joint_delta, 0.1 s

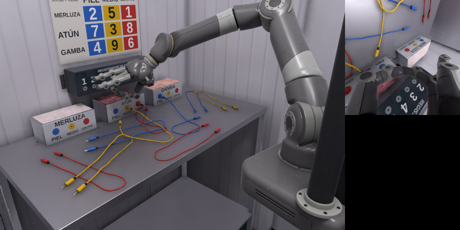R joints 36 44 66 97 -13 34 -81, 697 280 138, 32 67 -67, -6 72 70, 0, tips 0 -9 155, 30 100 175, 0 8 160, -30 101 175. Torso joints 681. Base. Camera -266 682 475, 76 -52 -39, -58 -82 -2

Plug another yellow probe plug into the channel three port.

R447467443485462518515502t500490502i500516489m500507498r500516489 B500500500
